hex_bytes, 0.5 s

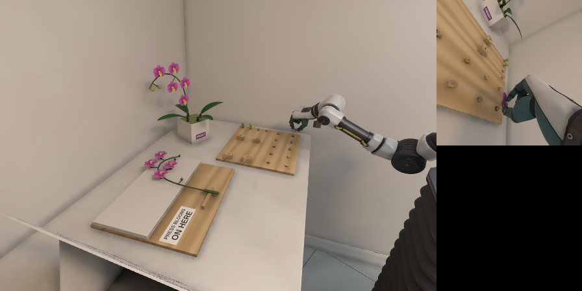R 377 456 1068, 6 88 47, -83 -22 51, 3, tips 15 35 125, 15 62 126, 6 44 69, -10 41 61, -22 40 55. Base. Camera 1333, 1 46 89, 100 -2 0

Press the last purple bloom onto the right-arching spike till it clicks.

99D7A97A389A4EC85CFFF800800800800800800800800800800800800800800800800800800
